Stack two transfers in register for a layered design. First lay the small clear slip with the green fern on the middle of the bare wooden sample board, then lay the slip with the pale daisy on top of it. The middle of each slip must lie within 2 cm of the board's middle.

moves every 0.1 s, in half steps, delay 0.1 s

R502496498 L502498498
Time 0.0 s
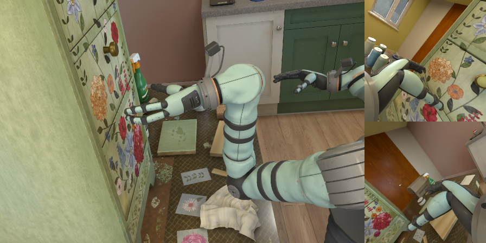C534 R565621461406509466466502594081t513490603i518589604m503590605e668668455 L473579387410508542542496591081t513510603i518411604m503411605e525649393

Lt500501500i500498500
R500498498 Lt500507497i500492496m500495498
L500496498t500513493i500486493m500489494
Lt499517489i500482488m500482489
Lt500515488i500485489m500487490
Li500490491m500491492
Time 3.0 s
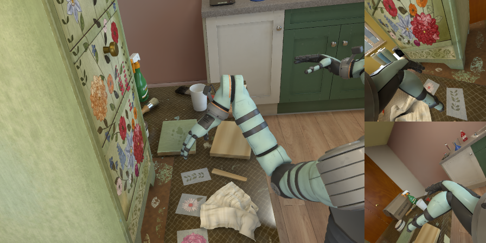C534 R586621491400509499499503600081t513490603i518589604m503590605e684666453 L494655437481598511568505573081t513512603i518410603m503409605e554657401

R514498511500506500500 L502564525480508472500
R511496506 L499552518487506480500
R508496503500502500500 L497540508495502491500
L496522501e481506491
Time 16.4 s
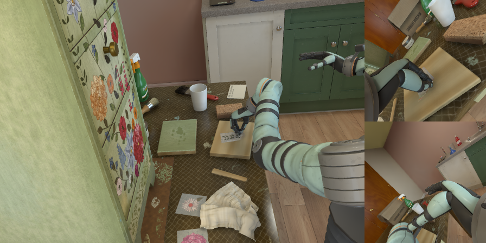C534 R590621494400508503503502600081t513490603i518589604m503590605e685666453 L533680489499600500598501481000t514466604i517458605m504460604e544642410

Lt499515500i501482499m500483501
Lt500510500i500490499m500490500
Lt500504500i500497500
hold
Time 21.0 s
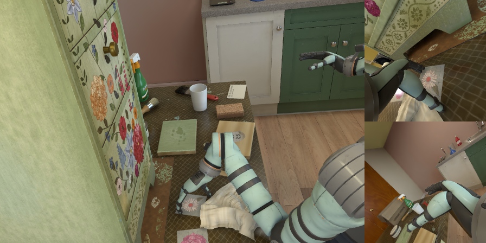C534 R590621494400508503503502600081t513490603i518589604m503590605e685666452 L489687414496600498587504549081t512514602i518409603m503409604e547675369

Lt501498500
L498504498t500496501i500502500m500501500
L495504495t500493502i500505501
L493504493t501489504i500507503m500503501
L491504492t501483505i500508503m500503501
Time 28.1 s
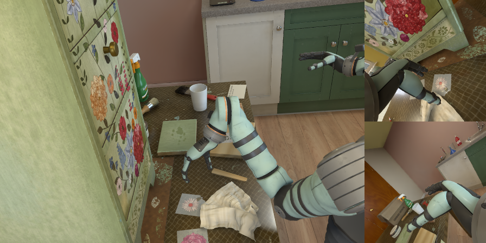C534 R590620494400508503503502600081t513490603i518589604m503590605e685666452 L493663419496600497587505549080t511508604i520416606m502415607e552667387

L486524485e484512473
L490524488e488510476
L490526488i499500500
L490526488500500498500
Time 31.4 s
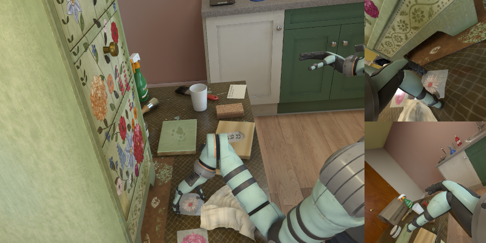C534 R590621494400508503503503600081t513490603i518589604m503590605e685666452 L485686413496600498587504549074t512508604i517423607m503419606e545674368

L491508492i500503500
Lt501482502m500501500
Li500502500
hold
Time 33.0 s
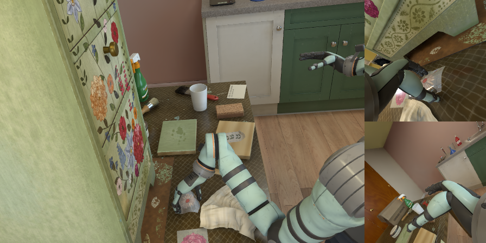C534 R590621494400508503503503600081t513490603i518589604m503590605e685666452 L486685413497600498587504549052t513492606i517430606m503424605e547674370

L511498504t500492498i500506499m500506500
L510498502500500500500t500490498i500510499m500510500
L510498502t500490498i500510499m500510500
L508498503500500498500t500491498i500509499m500509499
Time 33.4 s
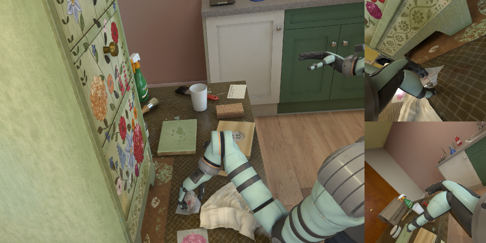C534 R590620494400508503503502600081t513490603i518589604m503590605e685666452 L489685415496600498587504549032t513480604i517438605m503432605e549674371

L508498503t500492498i500507499m500508499
L508498503t500493498i500506499m500507499
L508498501502500498500t500494499i500505499m500505500
L506500501503500496500i500504499m500504500
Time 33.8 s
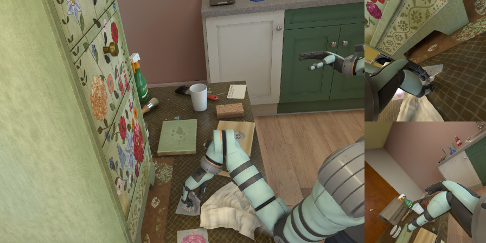C534 R590620494400508503503502600081t513490603i518589604m503590605e685666452 L491685416497600498587503549014t513471602i517446604m503441604e550674372

L504502501503500496500t500496500i500504499m500504500
L504500501i500504500
L504500499t500496500i500504500m500503500
L504498501t500496499i500504499m500504499
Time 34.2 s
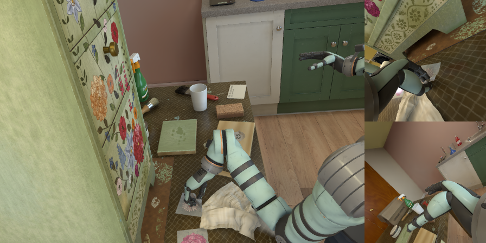C534 R590620494400509503503502600081t513490603i518589604m503590605e685666452 L491686416499600500587501549007t513467602i517449604m503445604e551674372

L504496501i500505499m500504500
L502498498500500502500t501496499i500506499
L502498498m500503500
Lt501495499i500506499
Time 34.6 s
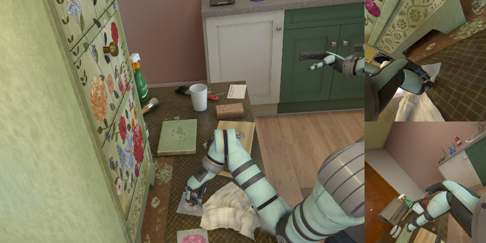C534 R590620494400508503503502600081t513490603i518589604m503590605e685666452 L492686417498600499587502549003t513466602i517451604m503449604e551674372

Li500506498m500503499
Lt500494498m500503499
Li500507498m500504499
hold
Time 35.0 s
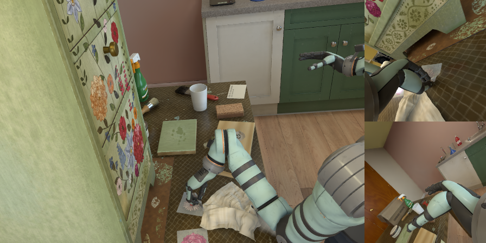C534 R590620494400509503503502600081t513490603i518589604m503590605e685666452 L492686417498600499587502549000t513465602i517453604m503451604e551674372

L500496498t501494498
hold
L500492498t501493497i500506498m501503499
L500486498
L502474498t500492497
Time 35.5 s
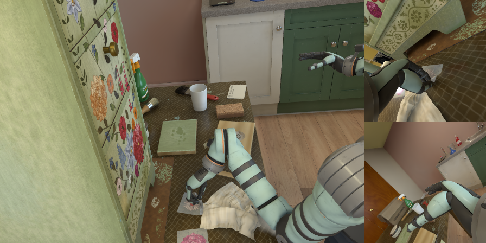C534 R590620494400509503503502600081t513490603i518589604m503590605e685666452 L492684417498600499587502549000t514465603i518454604m504452604e552674373

L502462498e494492521
L502448500e489486527
L501434504e492480537
L505428509e499474551
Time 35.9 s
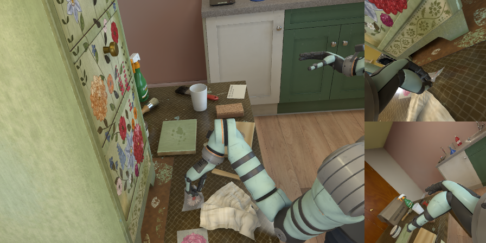C534 R590620494400508503503502600081t513490603i518589604m503590605e685666452 L492673417498600500587502549000t514465603i518454604m504452604e551671379

L508430512e510470559
L511440518e515468557
L512454522e514472547
L509472518
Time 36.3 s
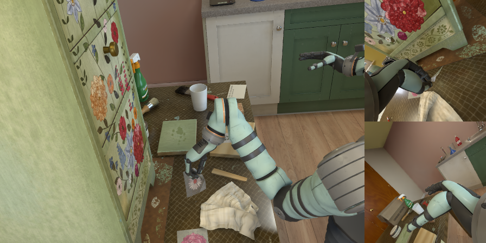C534 R590621494400508503503503600081t513490603i518589604m503590605e685666452 L494661421498600500587502549000t514465603i518454604m504452604e554665391

L503488507
hold
hold
hold
L502496502500502500500
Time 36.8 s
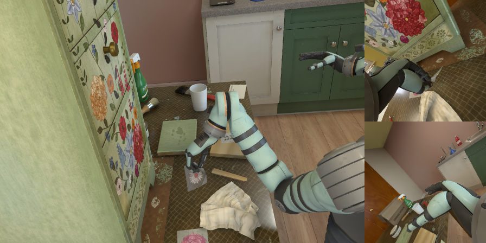C534 R590620494400508503503502600081t513490603i518589604m503590605e685666452 L495659422498600499587502549000t514465603i518454604m504452604e554664392

L511494520500512500500
L520490540500522500500
L530484564500526500500
L537482581500528500500e496478524
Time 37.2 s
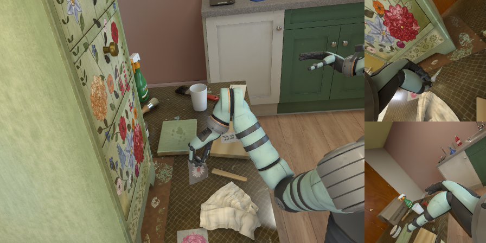C534 R590620494400509503503502600081t513490603i518589604m503590605e685666452 L499658432498600499593502537000t514465603i518454604m504452604e555662395

L538484586500528500500e488476524
L538486586502526498500e485476526
L540488588502526498500e481474525
L539490590502528500500e472470524
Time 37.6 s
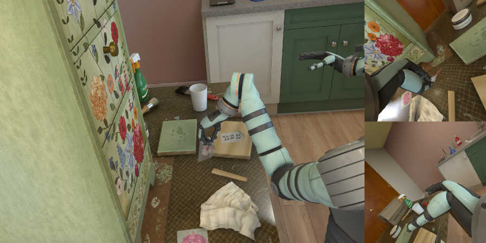C534 R590621494400508503503503600081t513490603i518589604m503590605e685666452 L508655452498600499599502517000t514465603i518454604m504452604e553657400

L540492588502528500500e462464522
L540496588502528498500e452458522
L540500588502528498500e449452524
L538508584502528498500e451446526
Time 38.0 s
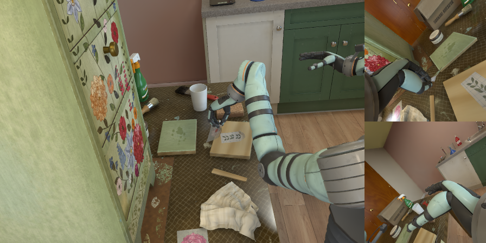C534 R590621494400508503503503600081t513490603i518589604m503590605e685666452 L517655472497600499600503495000t514465603i518454604m504452604e544648406

L532514572503526496500e456448521
L525520557503524496500
L516524537502516498500
L511528520
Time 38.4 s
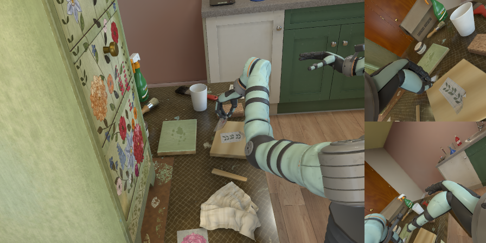C534 R590621494400508503503503600081t513490603i518589604m503590605e685666452 L523660486498600499598502479000t514465603i518454604m504452604e538639410

L513536504
L521544496
L522546492
L520542491
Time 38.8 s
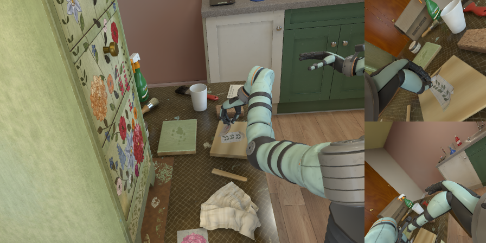C534 R590621494400508503503503600081t513490603i518589604m503590605e685666452 L527670486498600500598502479000t514465603i518454604m504452604e540642408

L517536493
L513528494
L505514495
Le492496499
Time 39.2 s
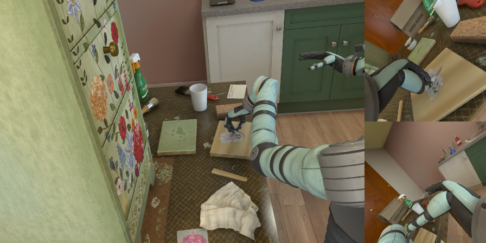C534 R590621494400508503503503600081t513490603i518589604m503590605e685666452 L530677486498600500598502479000t514465603i518454604m504452604e541645407

hold
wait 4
L501496496
hold
hold
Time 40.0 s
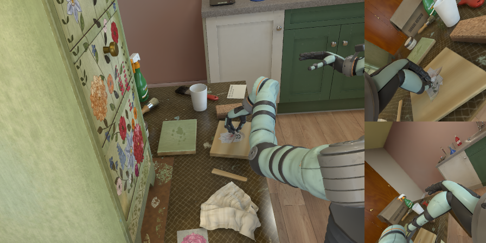C534 R590621494400508503503502600081t513490603i518589604m503590605e685666452 L530677486498600500598502479000t514465603i518454604m504452604e541645407

L503498496
L507502497
L509506497
L507508497t500492497
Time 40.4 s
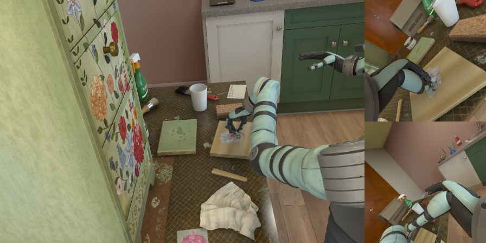C534 R590621494400508503503502600081t513490603i518589604m503590605e685666452 L531678486498600500598502479000t514465603i518454604m504452604e541645407

L505506497
L503504496
L498500498t500496499i499503499m499500500
L496496497500500498500t499503501i500498500m499497501
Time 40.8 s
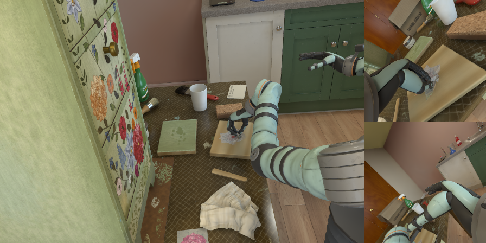C534 R590621494400508503503502600081t513490603i518589604m503590605e685666452 L532679486498600500598502479000t514465603i518454604m504452604e542645407

L496494497t499513502i500489501m500490502
L496492497500500498500t499515502i500488501
Lt499512501i500491501
Lt500505500m500497500
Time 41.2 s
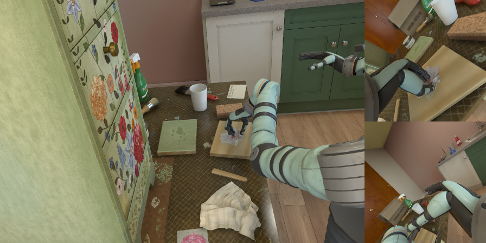C534 R590621494400508503503502600081t513490603i518589604m503590605e685666452 L531679486500600500598500479022t513478605i518443605m504443606e541645407

hold
hold
L498486498t500501500i500499500m500499500
L498474498t500502500i500498500m500498500
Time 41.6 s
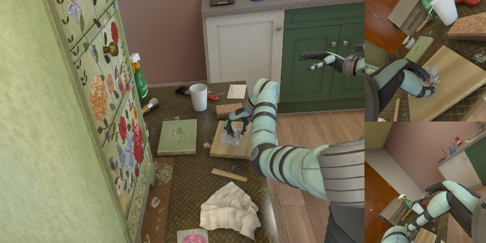C534 R590621494400508503503503600081t513490603i518589604m503590605e685666452 L531678486500600500598500479025t513479604i518442606m504442606e541645407

L498464498t500508500i500492500m500493500
L499456496t500502500i500498500m500498500
L501450496t500506500i500494500m500494500
L505442495t500509500i500491500m500491500
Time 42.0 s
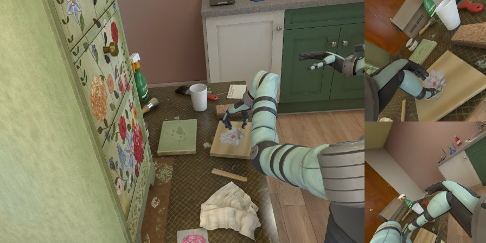C534 R590621494400508503503502600081t513490603i518589604m503590605e685666452 L531669486500600500598500479033t513484604i518437606m504438606e542643408

L513426486t500515500i500485500m500485500e514488511
L520414477t500518500i500483500m500483500e520490512
L529422471t500516500i500487500m500485500e531498511
L532438469i500491499m500490499e556510508
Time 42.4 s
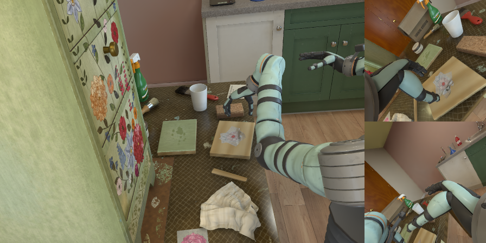C534 R590621494400508503503502600081t513490603i518589604m503590605e685666452 L535652482500600501598500479071t513502605i518419606m503419606e547643410

L529456471e572514504
L525472474e565512501
L515486482i500499500e536506500
Le510500500
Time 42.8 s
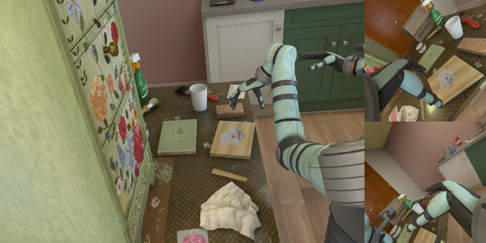C534 R590621494400508503503503600081t513490603i518589604m503590605e685666452 L540646477500600500598500479080t513507604i518415605m503414605e561645411

hold
hold
hold
hold
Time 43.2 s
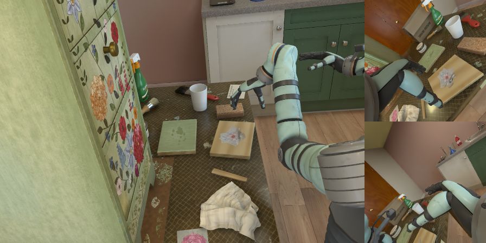C534 R590621494400508503503503600081t513490603i518589604m503590605e685666452 L540646477500600500598500479080t513507604i518414605m503414605e561645411

hold
hold
hold
hold
